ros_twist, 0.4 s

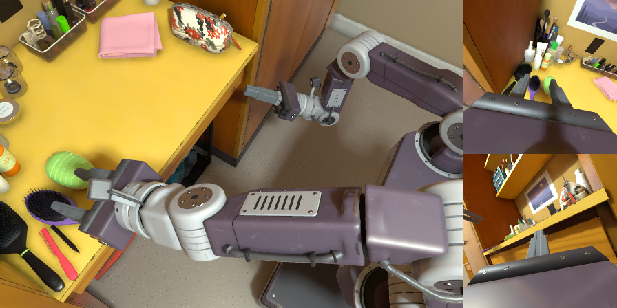R 548 -163 787, 81 48 34, 56 -81 -18, 0. L 604 347 1049, 83 11 -54, 14 -99 1, 48. Camera 321 419 1584, 19 -43 -88, -86 -51 7

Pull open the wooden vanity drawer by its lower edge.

right_twist: {linear: {x: 0.000, y: 0.000, z: -0.108}, angular: {x: 0.00, y: 0.00, z: 0.00}}
right_gripper: {position: 0.000}
left_twist: {linear: {x: 0.001, y: 0.000, z: -0.108}, angular: {x: 0.00, y: 0.00, z: 0.00}}
left_gripper: {position: 0.048}
